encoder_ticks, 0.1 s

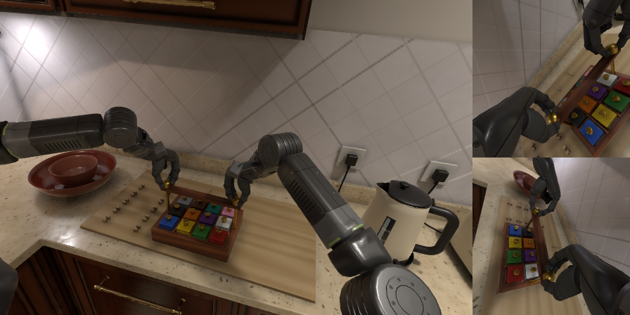R joints 103 36 -75 82 99 -75 -6, 555 -117 168, 0 -1 -100, 59 80 -1, 15, tips 15 32 124, 24 61 125, 6 63 125, -10 40 61, -21 40 56. L joints 118 33 -97 92 86 -69 45, 554 96 168, -1 0 -100, -96 29 1, 16, tips 15 -31 124, 24 -61 126, 6 -63 125, -10 -40 59, -21 -40 54. Torso joints 273. Base. Camera 46 -227 588, 85 20 -49, 28 -96 8
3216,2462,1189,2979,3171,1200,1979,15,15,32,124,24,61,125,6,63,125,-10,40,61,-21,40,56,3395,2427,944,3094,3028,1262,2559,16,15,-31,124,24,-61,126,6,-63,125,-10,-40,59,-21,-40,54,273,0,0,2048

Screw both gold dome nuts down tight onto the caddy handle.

3266,2473,1121,3087,2999,1197,2391,1,17,49,118,22,51,122,6,52,121,-10,40,58,-20,41,54,3324,2452,1023,3023,3176,1300,2155,1,17,-50,117,22,-50,122,6,-53,121,-10,-40,58,-21,-41,52,275,0,0,2048
